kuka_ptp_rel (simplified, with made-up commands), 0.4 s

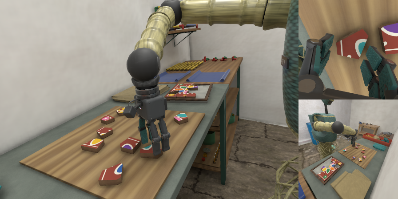R joints 101 13 71 116 92 71 49, 537 143 51, 1 0 -100, 78 -62 1, 63. Torso joints 609. Base. Camera 328 579 344, 41 -86 -31, -91 -38 -13

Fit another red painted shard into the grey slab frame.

PTP_REL {A1 -0.69, A2 -0.24, A3 -0.82, A4 -0.25, A5 -0.98, A6 -0.65, A7 0.20}
